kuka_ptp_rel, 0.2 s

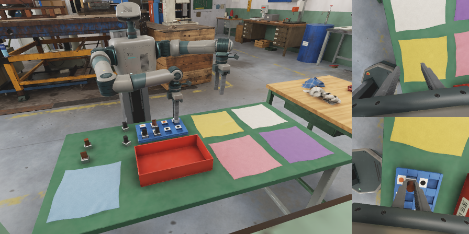R joints 84 11 -85 92 -96 94 4, 589 32 68, 0 -1 -100, 97 -24 0, 21. L joints 94 48 -82 95 94 -101 -56, 632 312 187, 0 0 -100, 97 -24 0, 63. Torso joints 636. Base. Camera 1463 -445 653, -76 41 -51, 49 87 -3

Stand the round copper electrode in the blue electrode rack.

R: PTP_REL {A1 -0.14, A2 0.09, A3 -0.10, A4 -0.27, A5 -0.15, A6 -0.16, A7 -0.36}
R: GRIP(0.0)
